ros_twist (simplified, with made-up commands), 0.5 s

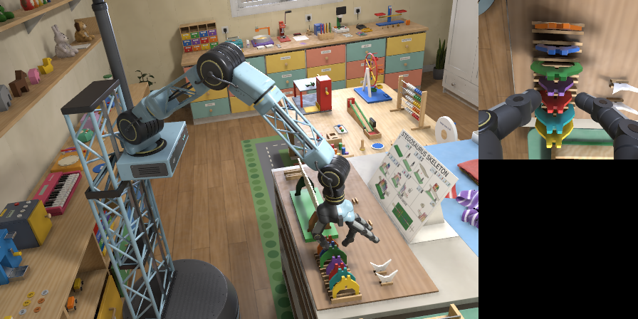R 751 -343 153, 1 1 -100, 99 15 1, 42, tips 0 -33 176, 30 124 157, 0 32 178, -30 124 157. Camera 612 -1371 1071, -12 87 -48, 99 7 -12

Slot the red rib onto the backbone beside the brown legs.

twist: {linear: {x: 0.010, y: -0.068, z: -0.022}, angular: {x: -0.01, y: 0.02, z: 0.00}}
gripper: {position: 0.042}
thumb: {thumb_x: 0.000, thumb_y: 0.000, thumb_z: 0.000}
index: {index_x: 0.000, index_y: 0.000, index_z: 0.000}
middle: {middle_x: 0.000, middle_y: 0.000, middle_z: 0.000}
ring: {ring_x: 0.000, ring_y: 0.000, ring_z: 0.000}
